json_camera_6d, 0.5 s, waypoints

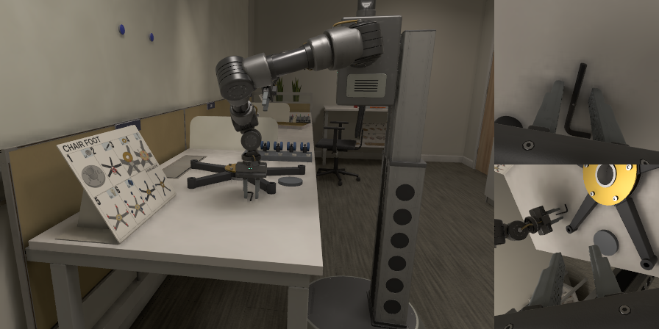R 83 -273 1641, -17 85 -50, 17 52 84, 29. L 15 113 1302, 0 97 23, -100 -2 9, 30. Base. Camera 429, 0 -97 -24
{"right": {"position": [0.083, -0.273, 1.641], "rotation": [-0.972, -0.056, 0.229, 0.167, 0.523, 0.836], "gripper": 0.029}, "left": {"position": [0.015, 0.113, 1.302], "rotation": [-0.097, 0.230, -0.968, -0.995, -0.023, 0.094], "gripper": 0.030}, "base": [0.000, 0.000, 0.000]}

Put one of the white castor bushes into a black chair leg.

{"right": {"position": [0.083, -0.274, 1.641], "rotation": [-0.972, -0.056, 0.229, 0.167, 0.523, 0.836], "gripper": 0.029}, "left": {"position": [-0.016, -0.048, 1.202], "rotation": [-0.253, 0.228, -0.940, -0.968, -0.060, 0.245], "gripper": 0.030}, "base": [0.000, 0.000, 0.000]}
